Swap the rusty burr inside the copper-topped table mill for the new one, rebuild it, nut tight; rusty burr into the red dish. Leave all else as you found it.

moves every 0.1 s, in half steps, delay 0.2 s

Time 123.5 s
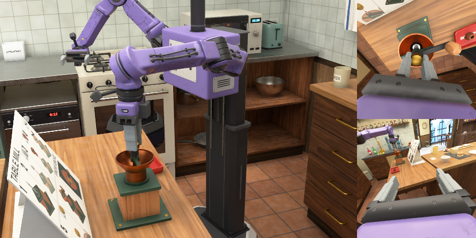C521 R382602691506507400400498494094e433535734 L467613491500600500533500594028e525565552

L500500500500646500500
L500500500500622500500
L500500500500576500500
L500500500500536500500
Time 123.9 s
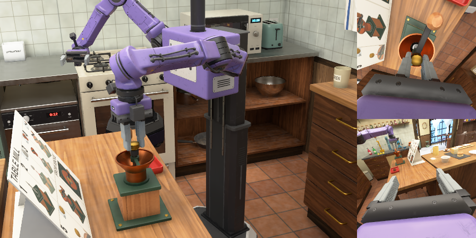C521 R382602691506507400400498494094e433535734 L467613491500600500592500539028e525565552

hold
hold
hold
L500498502500500500512
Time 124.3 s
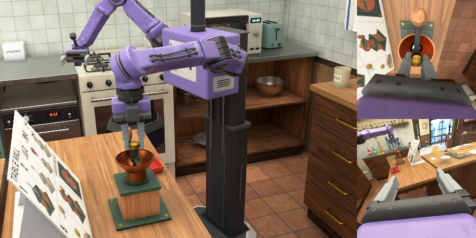C521 R382602691506507400400498494094e433535734 L467613491500600500599500516028e525565552

hold
L500500500500492500500
L500500500500454500500
L500500500500408500500
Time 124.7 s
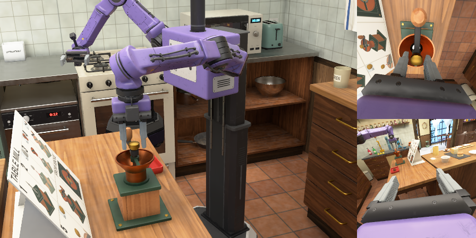C521 R382602691506507400400498494094e433535734 L467613491500600500599500516040e525565552

L500500500500374500500
L500500500500360500500
L500500500500356500500
L500500500500354500500
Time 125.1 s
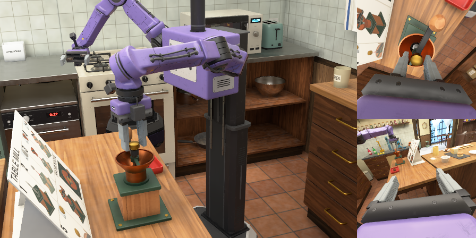C521 R382602691506507400400498494094e433535734 L467613491500600500579500562040e525565552

L500500500500354500500
L500500500500354500500
L502500500498354500500
L502500500498354500500
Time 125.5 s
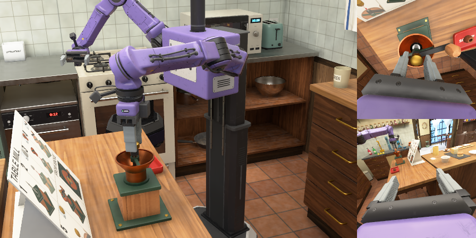C521 R382602691506507400400498494094e433535734 L467613491500600500507500600040e525565552

L500498500500354500500
L500498500500354500500
L498500500500354500500
L500500500500354500500
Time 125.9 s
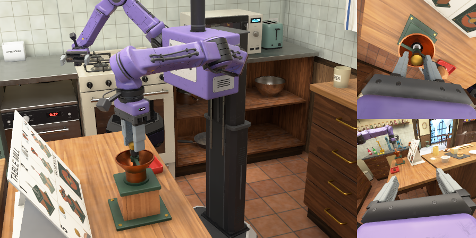C521 R382602691506507400400498494094e433535734 L467613491500600500424500565040e525566552

L500500500500354500500
L502500500500354500500
L500500500500354500500
L500500500500354500500
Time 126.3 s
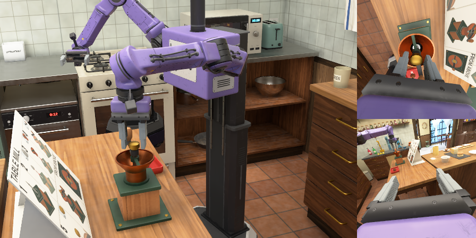C521 R382602691506507400400498494094e433535734 L467613491500600500400500497040e525566551

L500500502500354500500
L500500502500352500500
L500500500500352500500
L500500500500354500500
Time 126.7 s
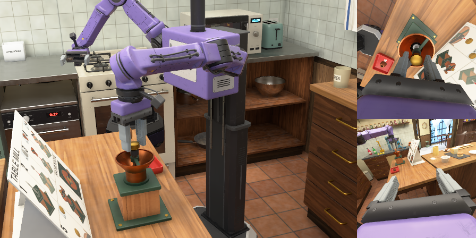C521 R382602691506507400400498494094e433535734 L467613491500600500444500417040e526566551

L500500500500354500500
L500500500500354500500
L502500500502354500500
L502500500502362500500
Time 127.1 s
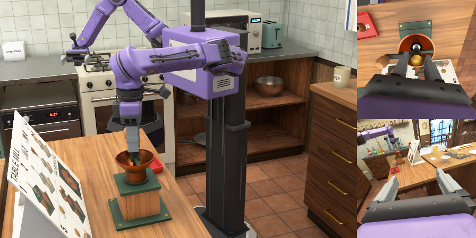C521 R382602691506507400400498494094e433535734 L467613491500600499513500401040e526566551

L500500502500400500500
L500500500500444500500
hold
L500498500500494500461
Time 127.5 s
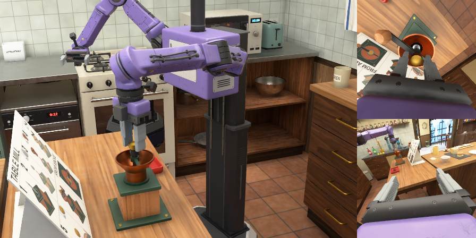C521 R382602691506507400400498494094e433535734 L467613491500600500575500434040e525567551

L500500500500500500500
hold
hold
L500500500500508500500
L500500500500546500500
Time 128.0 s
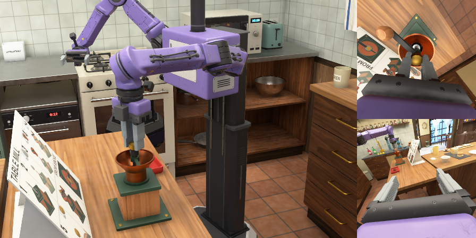C521 R382602691506507400400498494094e433535734 L467613491500600500578500437028e525567551

L500500500500592500500
L500500500500626500500
L500500500500640500500
L500500500500644500500
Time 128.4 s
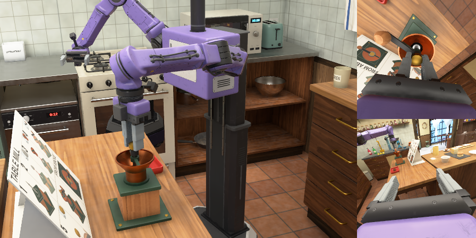C521 R382602691506507400400498494094e433535734 L467613491500600500563500422028e525567551

L500500500500646500500
L500500500500646500500
L500500500500646500500
L500500500500646500500
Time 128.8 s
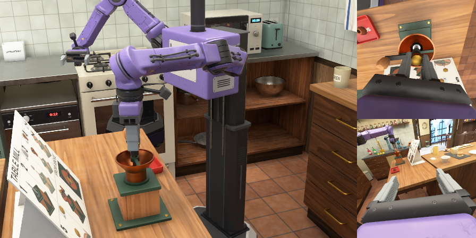C521 R382602691506507400400498494094e433535734 L467613491500600500487500401028e525566551

L500500500500646500500
L500500500500646500500
L500500500500648500500
L500500500500648500500
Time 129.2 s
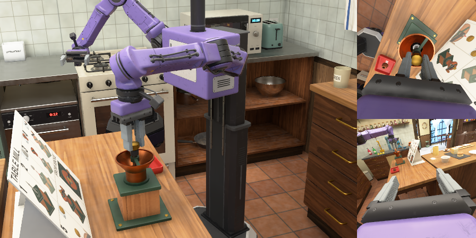C521 R382602691506507400400498494094e433535734 L467613491500600500418500443028e525566551

L500500500500646500500
L500500500500646500500
L500500500500646500500
L500500500500646500500
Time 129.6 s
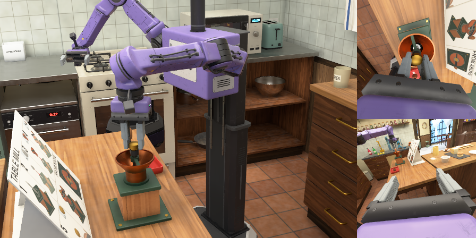C521 R382602691506507400400498494094e433535734 L467613491500600500403500523028e525566551

L500500500500646500500
L500500500500646500500
L500500500500648500500
L500500500500648500500
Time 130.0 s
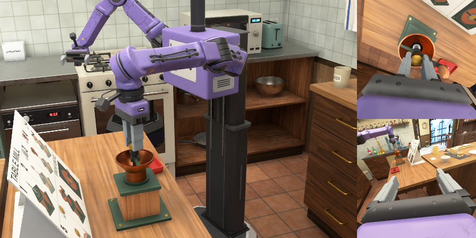C521 R382602691506507400400498494094e433535734 L467613491500600500452500588028e525565551

L500500500500646500500
L500500500500646500500
L500500500500646500500
L500500500500646500500
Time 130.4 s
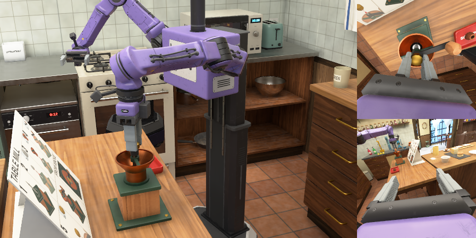C521 R382602691506507400400498494094e433535734 L467613491500600500533500594028e525565552

L500500500500638500500
L500500500500600500500
L500500500500556500500
hold
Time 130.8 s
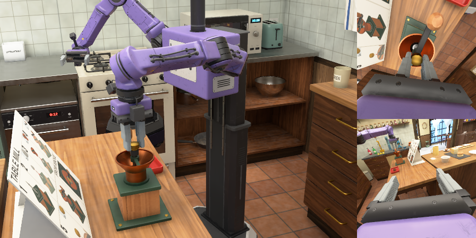C521 R382602691506507400400498494094e433535734 L467613491500600500592500540028e525565552

hold
hold
hold
L500500500500500500512
